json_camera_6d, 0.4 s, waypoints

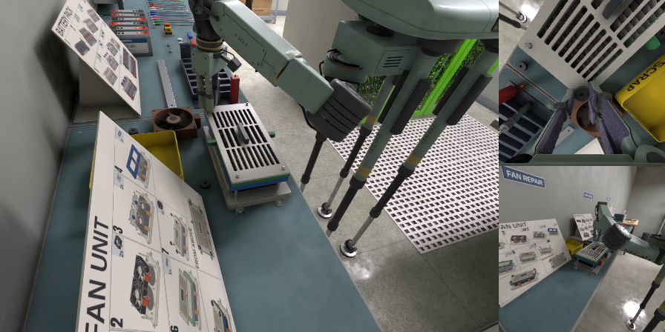R -110 -182 737, -10 71 70, -48 58 -66, 23. Base. Camera 513, 9 -71 -70
{"arm": {"position": [-0.110, -0.182, 0.737], "rotation": [0.873, 0.399, -0.278, -0.476, 0.583, -0.658], "gripper": 0.023}, "base": [0.000, 0.000, 0.000]}

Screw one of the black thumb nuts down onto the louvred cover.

{"arm": {"position": [-0.110, -0.181, 0.738], "rotation": [0.994, 0.038, 0.104, 0.047, 0.704, -0.709], "gripper": 0.038}, "base": [0.000, 0.000, 0.000]}
